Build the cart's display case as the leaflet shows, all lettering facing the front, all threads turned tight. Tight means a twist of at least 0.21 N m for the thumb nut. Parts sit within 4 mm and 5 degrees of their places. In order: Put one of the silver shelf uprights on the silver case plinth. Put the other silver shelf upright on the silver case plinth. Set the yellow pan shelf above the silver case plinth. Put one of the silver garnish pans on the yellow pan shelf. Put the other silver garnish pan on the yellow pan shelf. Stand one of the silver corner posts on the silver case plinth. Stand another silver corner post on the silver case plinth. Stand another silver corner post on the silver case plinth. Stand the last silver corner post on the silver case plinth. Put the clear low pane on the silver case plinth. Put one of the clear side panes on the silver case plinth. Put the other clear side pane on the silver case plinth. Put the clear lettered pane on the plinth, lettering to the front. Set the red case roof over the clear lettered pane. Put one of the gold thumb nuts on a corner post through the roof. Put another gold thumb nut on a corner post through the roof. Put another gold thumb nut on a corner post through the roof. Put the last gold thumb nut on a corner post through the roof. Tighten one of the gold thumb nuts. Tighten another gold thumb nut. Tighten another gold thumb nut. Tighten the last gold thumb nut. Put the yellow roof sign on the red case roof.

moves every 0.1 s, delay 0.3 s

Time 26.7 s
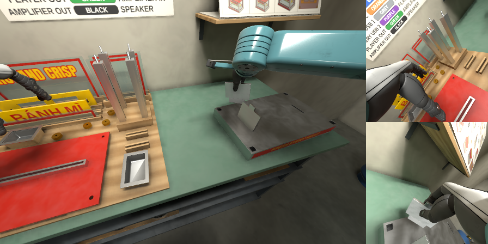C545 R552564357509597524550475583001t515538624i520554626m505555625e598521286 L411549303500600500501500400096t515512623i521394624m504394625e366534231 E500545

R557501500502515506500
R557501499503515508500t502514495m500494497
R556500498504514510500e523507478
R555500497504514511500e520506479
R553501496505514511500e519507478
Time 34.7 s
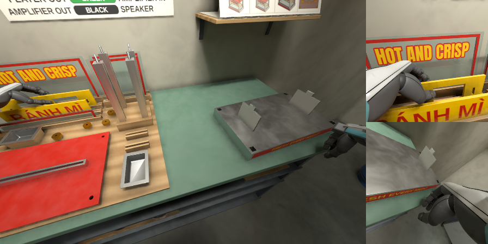C545 R614590305500600500564500577017t515531624i521564626m504563625e637543223 L361579357550572548546525415015t515468624i521438625m504438625e369544246 E500545

Lt500496500i500505500m500505500
Lt500496500i500505500m500505500
Li500505500m500505500
Lt499501500i500506500m500501500
Lt500492497i500505498m500503498
Lt501483493i499509495m500505496
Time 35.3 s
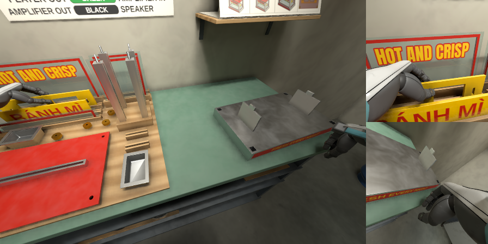C545 R614590305500600500564500577017t515531624i521564626m504563625e637543223 L361579357550572548546524415005t516464624i521444626m504444626e369544246 E500545

Lt503476490i499513493m500508496
hold
hold
hold
hold
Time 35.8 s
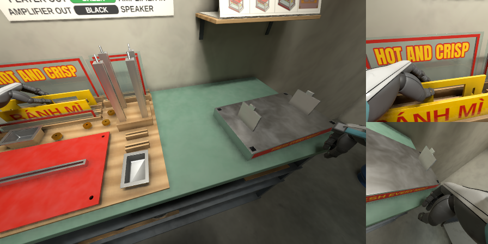C545 R614590305500600500564500577017t515531624i521564626m504563625e637543223 L361580357550573547546524415001t515462623i522446625m504445625e369544246 E500545

R501483501 L500486500
R501464503 L500472500
R501452503 L500465500
R500448501 L499465500
R500446500 L500465500
R500447499 L502465499499500499500
R499454498 L507463495495502497500
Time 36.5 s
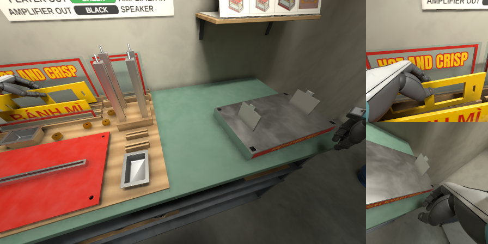C545 R614577306500600500564500577017t515531624i521564626m504563625e637542225 L361570358550573548546524415001t516462623i522446625m504446625e369541245 E500545

R499464497 L513460490490504495500e503481507
R500480498 L521458486487505494500e504478508
L527457484486506493500e507479508
L531458483487505493500e507479508
L533459484487504494500e508479509
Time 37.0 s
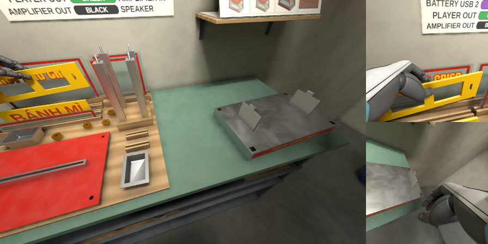C545 R614551305500600500564500577017t515531624i521564626m504563625e636536233 L364551355554574541544516412001t516462624i522446625m504446625e370535247 E500545

R500500500 L536461484487503495500e509479509
L538463485488503495500e510477509
L540465486489502495500e511478508
L542466488489501495500e513478509
L545469490489500496500i497514494m501508496e514478510
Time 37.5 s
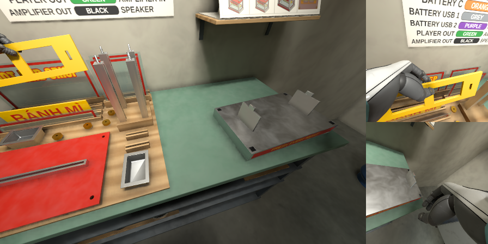C545 R614550306500600500564500577017t515531624i521564626m504563625e636536234 L381529346565574518538489408001t516462624i522446625m504446625e374524251 E500545

L547471490489500496500e516478511
L548475489489500497500e517478510
L549478490490500498500
L550480489490499498500
L551482488490499498500
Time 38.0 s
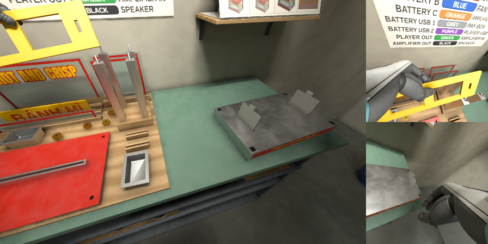C545 R614550305500600500564500577017t515531624i521564626m504563625e636536234 L404512339571570503535468412000t515462624i520446625m504446625e380512256 E500545

L550485488490499498500
L548486488491500498500
L542488489492500498500e518485506
L536491490493499499500e516486504
L529493492495499499500e513490504
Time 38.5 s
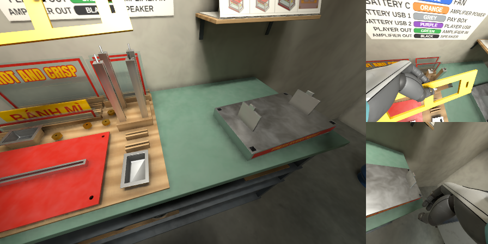C545 R614550305500600500564500577017t515531624i521564626m504563625e636536234 L431501333574567491535451420000t515462624i519446625m504447625e390502261 E500545

L522495494496500499500e510493503
L515496496497500499500e507496501
L509497497
L504499499499500500500
Lt502479491i501513494m501506497
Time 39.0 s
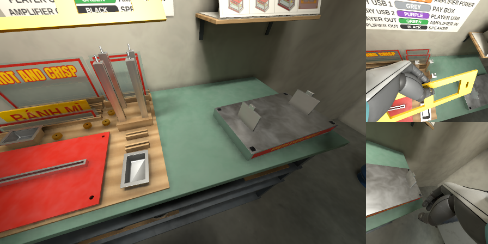C545 R614550305500600500564500577017t515531624i521564626m504563625e636536234 L450497328576564484535441427000t515462624i519446625m504447625e398496264 E500545

hold
hold
hold
hold
B503495500
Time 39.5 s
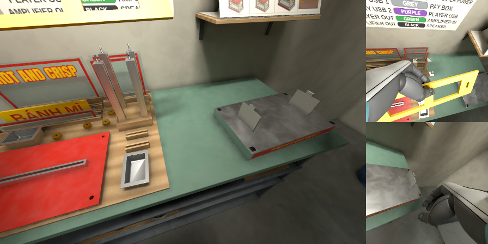C545 R614550305500600500564500577017t515531624i521564626m504563625e636536234 L452496327576563483534440428000t515462624i520447625m505446625e399495264 E500545

B509485500
B516474501
B521464501
B526457501
B529452501
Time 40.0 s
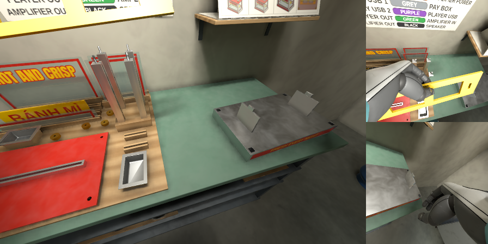C545 R614549305500600500564500577017t515531624i521564626m504563625e637536234 L452496327576563483534440428001t515462624i521447625m505446625e400495265 E500545

B531448501
B532447501
B531448501
B529452501
B526458501
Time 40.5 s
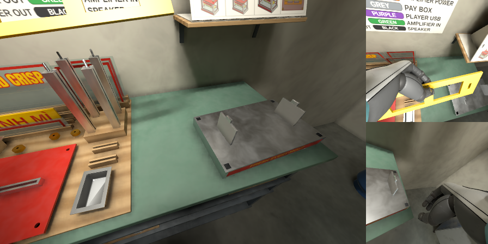C545 R614550305500600500564500577017t515531624i521564626m504563625e636536234 L452496327576563483534440428001t515462624i521447625m505446625e399495264 E500545

B522465501
B516473501
B510483501
hold
hold
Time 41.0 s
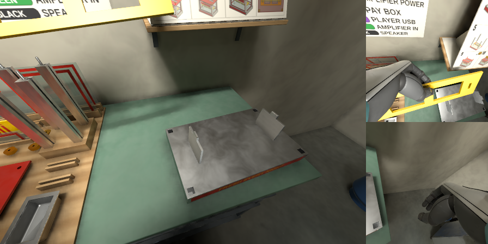C545 R614550305500600500564500577017t515531624i521564626m504563625e636536233 L452496327576563483534440428001t515462624i521447625m505446625e399495264 E500545

hold
hold
hold
hold
Lt504479491i499512495m500508496
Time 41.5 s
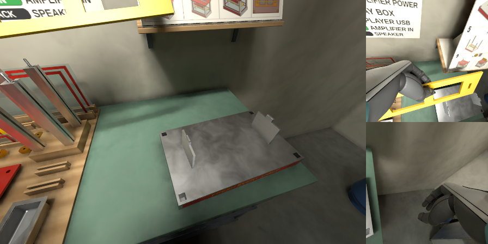C545 R614550305500600500564500577017t515531624i521564626m504563625e637536234 L452496327576563483534440428001t515462624i521447625m505446625e399495264 E500545

hold
hold
L514512498496500499500
L528524496493501497500
L538532494490501496500
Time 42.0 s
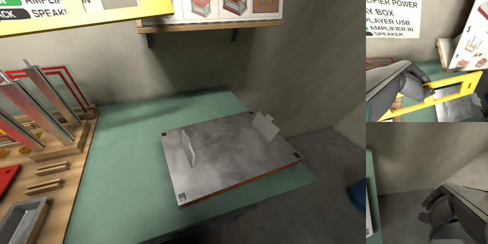C545 R614550305500600500564500577017t515531624i521564626m504563625e636536234 L452496327576563483534440428001t516462624i521447625m505446625e399495264 E500545

L541535493489501496500
L542537492489501495500e504509512
L542537492490501495500e505509512
L542537491490501495500e508510515
L542537491489501495500e510511516
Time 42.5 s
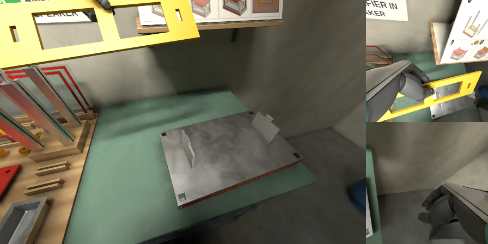C545 R614550305500600500564500577017t515531624i521564626m504563625e636536234 L467509325578556474530429436001t516462624i521447625m505446625e399499269 E500545

L541538491489501495500
L541538491489500495500
L541538491489500495500
L542537491489500495500
L542538492489500495500e522518520
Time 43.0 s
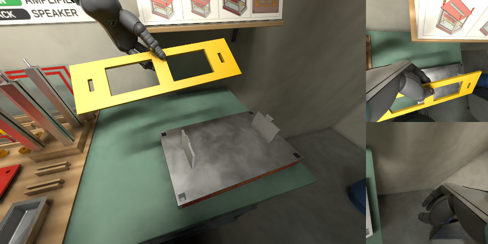C545 R614550305500600500564500577017t515531624i521564626m504563625e636536234 L490528320582543463522416451001t516462624i521447625m505446625e404505276 E500545

L542538493488501495500e525520519
L541537496487501495500e529523520
L539536500487500495500e531529520
L535531504488501495500e530537518
L529525507488501495500e530537515
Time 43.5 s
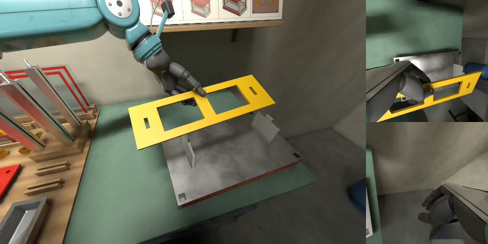C545 R614550305500600500564500577017t515531624i521564626m504563625e636536234 L513548315585526455513405470001t516462624i521447625m505446625e414515287 E500545

L523520509489501497500e527534510
L517514509492501498500e523528506
L511509507494500498500
L506505504
L503502502498500499500
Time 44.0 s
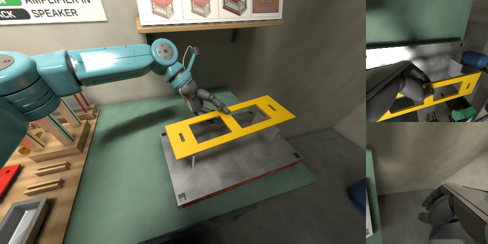C545 R614550305500600500564500577017t515531624i521564626m504563625e636536234 L530563317586508449505400492001t516462624i521447625m505446625e431532296 E500545

hold
L500500500500500500500
hold
hold
L500501500500500501500
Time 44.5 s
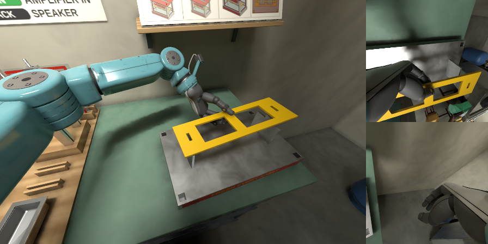C545 R614550305500600500564500577017t515531624i521564626m504563625e636536234 L534566320586503449502400499001t516462624i521447625m505446625e436538297 E500545

L500501500500501502500
L500502500500502503500
L500503500500502503500
L500503500500501503500
L500502500500501502500
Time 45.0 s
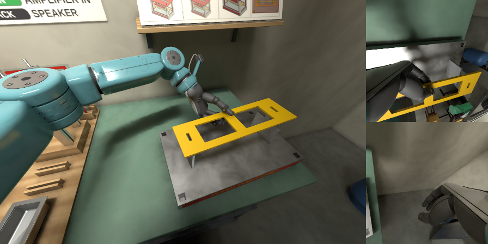C545 R614550305500600500564500577017t515531624i521564626m504563625e636536234 L534566320585504448504400498001t516462624i521447625m505446625e436538297 E500545

hold
hold
hold
hold
hold
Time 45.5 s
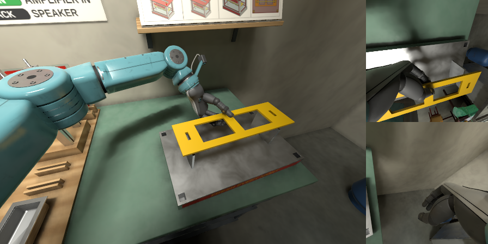C545 R614550305500600500564500577017t515531624i521564626m504563625e636536234 L533568320584508446508400498001t516462624i521447625m505446625e439537297 E500545

L500500500
L500501500500500501500
L500502500
L500502500
L500504500
L500505500
L500507500
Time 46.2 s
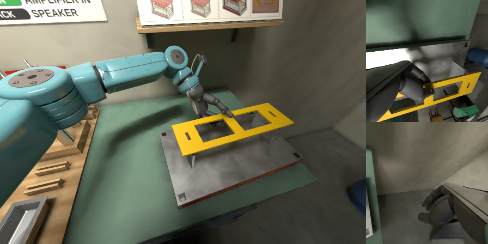C545 R614550305500600500564500577017t515531624i521564626m504563625e636536234 L533568320584509446509400497001t516462624i521447625m505446625e439537297 E500545

L500507500
L500505500
hold
hold
hold
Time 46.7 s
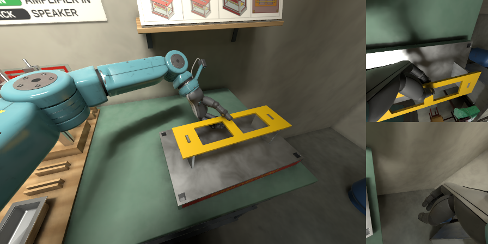C545 R614550305500600500564500577017t515531624i521564626m504563625e636536234 L534571320584509446509400498001t516462624i521447625m505446625e439539297 E500545

hold
L500502500499500500500
L500504500t502484494i499509496m500506497
Lt501494498i500503499m500502499
L500501500t500501500i500499500m500499500
